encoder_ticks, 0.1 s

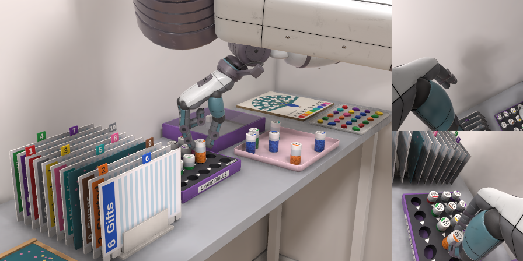R joints 104 42 -86 93 72 -49 12, 824 -100 881, 1 -1 -100, 75 66 0, 10, tips 22 36 153, 24 76 155, 9 55 79. L joints 122 24 -55 85 58 -105 47, 831 66 1325, 0 0 -100, -100 0 0, 119, tips 22 14 152, 30 -130 154, 6 -130 154. Torso joints 429. Camera 145 890 1325, 54 -78 -33, -82 -57 0
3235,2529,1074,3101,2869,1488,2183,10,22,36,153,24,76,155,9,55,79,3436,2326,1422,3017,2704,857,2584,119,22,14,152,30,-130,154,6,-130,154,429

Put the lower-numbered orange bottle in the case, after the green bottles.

3229,2527,1073,3097,2864,1493,2182,0,25,54,148,27,59,150,9,55,79,3436,2326,1422,3017,2704,857,2584,119,22,14,152,30,-130,154,6,-130,154,429
